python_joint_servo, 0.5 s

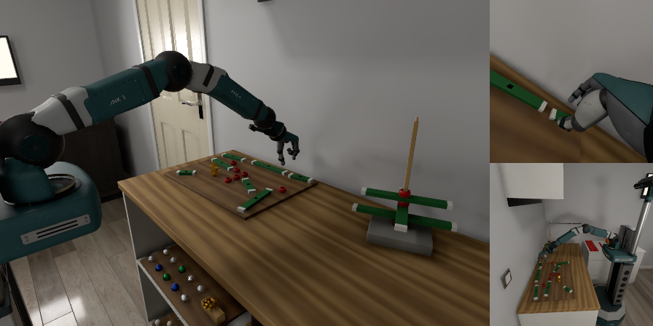R joints -2 65 59 10 7, 840 52 913, 14 8 -99, 99 -6 14, 24, tips 15 19 125, 16 74 126, 7 43 74. Torso joints 678. Base. Camera 26 -726 1322, 57 74 -35, 78 -62 -4
arm.servo_j([-0.042, 1.137, 1.034, 0.180, 0.130])
arm.gripper.move(0.024)
arm.move_thumb(0.015, 0.019, 0.125)
arm.move_index(0.016, 0.074, 0.126)
arm.move_middle(0.007, 0.043, 0.074)
torso.move(0.678)
base.move(0.000, 0.000, 0.000)

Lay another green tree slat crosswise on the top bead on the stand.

arm.servo_j([-0.169, 1.332, 0.684, 0.414, 0.473])
arm.gripper.move(0.025)
